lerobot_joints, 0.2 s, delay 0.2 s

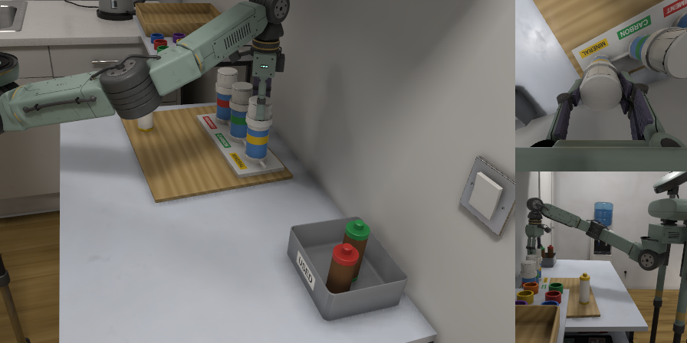R joints 42 107 -76 65 -80 109 -132, 822 -81 174, 1 0 -100, 36 93 0, 56. Torso joints 612. Base. Camera 424 -1065 652, 32 78 -53, 94 -33 8
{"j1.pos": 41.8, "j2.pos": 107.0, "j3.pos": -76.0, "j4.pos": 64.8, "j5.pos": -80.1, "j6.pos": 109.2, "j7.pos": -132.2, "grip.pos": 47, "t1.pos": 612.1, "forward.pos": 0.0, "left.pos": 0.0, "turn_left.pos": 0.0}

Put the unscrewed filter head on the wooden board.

{"j1.pos": 41.7, "j2.pos": 106.4, "j3.pos": -74.7, "j4.pos": 64.9, "j5.pos": -80.9, "j6.pos": 110.2, "j7.pos": -159.2, "grip.pos": 40, "t1.pos": 612.2, "forward.pos": 0.0, "left.pos": -0.2, "turn_left.pos": 0.0}
